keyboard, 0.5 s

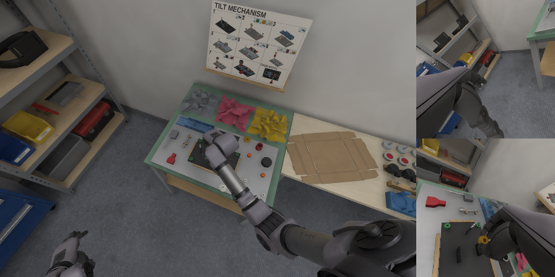R 7 779 400, -1 100 1, -47 -2 88, 16, tips 15 32 124, 22 62 124, 5 64 125, -12 43 56, -28 40 51. L -447 779 -23, 0 100 0, 58 0 -81, 96, tips 15 12 123, 26 -105 124, 5 -106 125, -16 -106 122, -40 -102 103. Base. Head -36 60. Camera 1668, 0 87 50, 100 0 0

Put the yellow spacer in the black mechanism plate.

R> a44 f6 w21 q7 x15 thumb 1 1 0 index 0 -3 0 middle 0 -1 -1
